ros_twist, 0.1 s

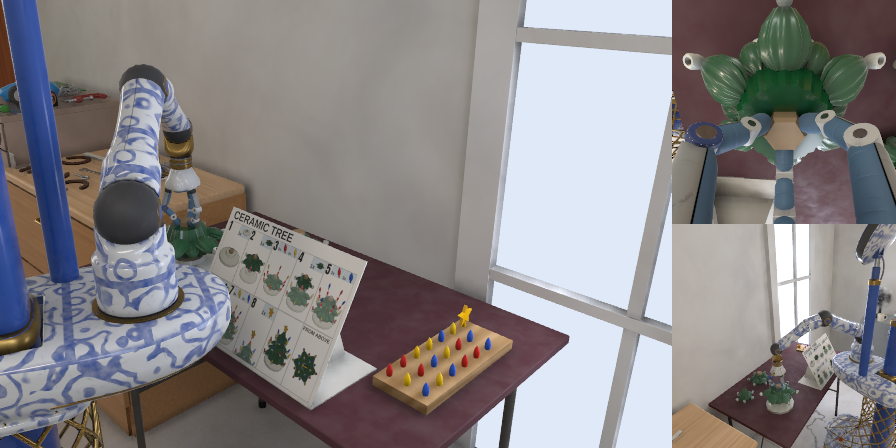R 242 559 892, 1 0 -100, 100 -3 0, 29, tips 0 -22 146, 20 12 146, -19 12 146. Base. Camera -10 -1055 1514, 37 85 -37, 92 -39 1

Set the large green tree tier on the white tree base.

twist: {linear: {x: -0.001, y: 0.000, z: -0.034}, angular: {x: 0.00, y: 0.00, z: 0.00}}
gripper: {position: 0.014}
thumb: {thumb_x: 0.000, thumb_y: 0.000, thumb_z: 0.000}
index: {index_x: 0.000, index_y: 0.000, index_z: 0.000}
middle: {middle_x: 0.000, middle_y: 0.000, middle_z: 0.000}
cmd_vel: {linear: {x: 0.000, y: 0.000}, angular: {z: 0.00}}
